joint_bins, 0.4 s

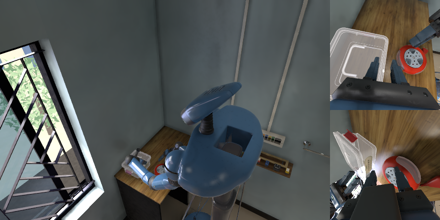R joints 14 -7 103 35 -71 38, 498 -192 90, 52 43 -73, -63 -39 -68, 52. L joints -15 32 59 39 -80 105, 609 -71 135, 3 -65 -76, -100 -4 0, 34. Torso joints 719. Base. Camera -312 838 1571, 48 -66 -58, -83 -55 -6

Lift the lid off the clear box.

134 117 137 129 137 64 142 128 128 129 128 128 128 92 128 128 128 128
